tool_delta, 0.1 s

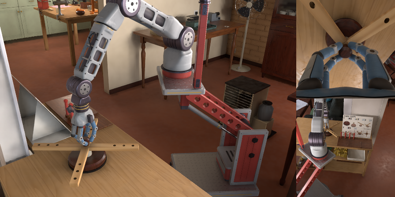R -265 694 983, 0 100 0, 56 0 83, 12, tips 19 -14 145, 18 14 146, -18 15 146, -18 -16 146. Base. Camera 1548, 0 45 89, 100 -1 0

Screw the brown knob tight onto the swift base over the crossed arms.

R500500499500500500488t500501500i501497499m501497499r501503499 B500500500
